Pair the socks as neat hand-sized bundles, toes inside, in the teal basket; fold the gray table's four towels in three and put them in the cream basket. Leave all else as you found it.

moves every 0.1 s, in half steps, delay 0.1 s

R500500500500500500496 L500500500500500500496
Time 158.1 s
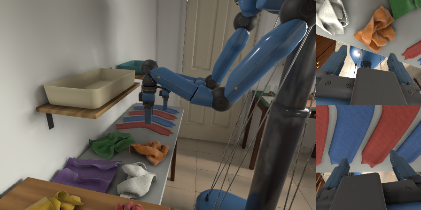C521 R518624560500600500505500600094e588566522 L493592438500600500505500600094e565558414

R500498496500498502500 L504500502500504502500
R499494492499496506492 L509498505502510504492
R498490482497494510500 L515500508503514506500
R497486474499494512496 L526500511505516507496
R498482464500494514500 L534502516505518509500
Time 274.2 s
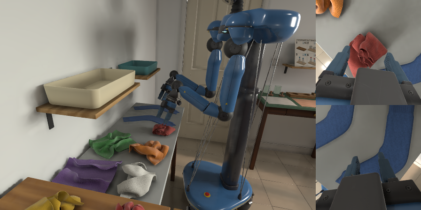C521 R510624599455585471447501585043e607603595 L509625505461590480454500589080e600603488

hold
L502498500500500500500
hold
L500500500
L500500500502494500500
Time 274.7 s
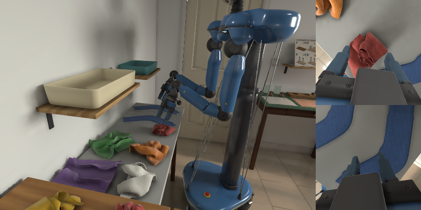C521 R510624599455585471447501585043e607603595 L509625505461590480454500589080e600603488

L500500498504484500500
L498502498508478499504
L496504498510472499500
L496504498510470499506
L496504498512468499500
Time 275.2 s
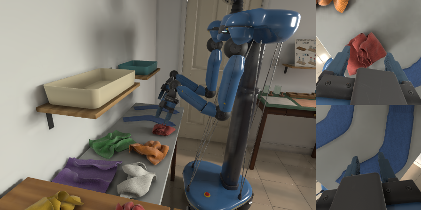C521 R510624599455585471447501585043e607603595 L509626505467592479436494577083e597603489

L496504498512466499505
L496506497512466499500
L494508497512468501500
L494508499512468501500
L494508499510468499504
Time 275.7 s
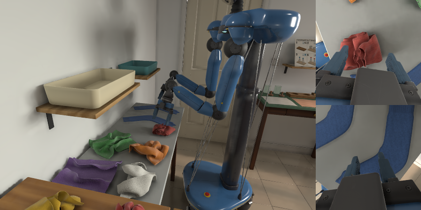C521 R510624599455585471447501585043e607603595 L507628504474594480415487551088e592603491

L494508499510470499500
L496508498510474499500
L496508498508476499500
L496510500506480497500
L500512500505488495500
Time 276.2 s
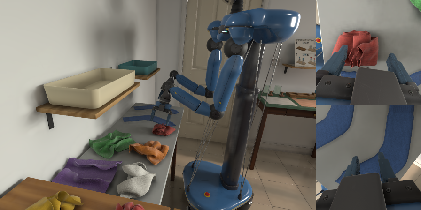C521 R510624599455585471447501585043e607603595 L506631504481597482405486526092e589603492

L502514500503492492500
L500518500501494488500
L500522500501496488500
L502526500501496488500
L502526500501496488500
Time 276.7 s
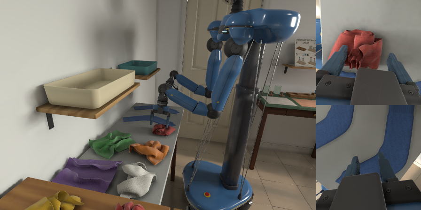C521 R510624599455585471447501585043e607603595 L506636504491598483402495521092e585602492

L500526500499496490500
L500524500499498492500
L502522500501498494500
L502518500501498494500
L500512500
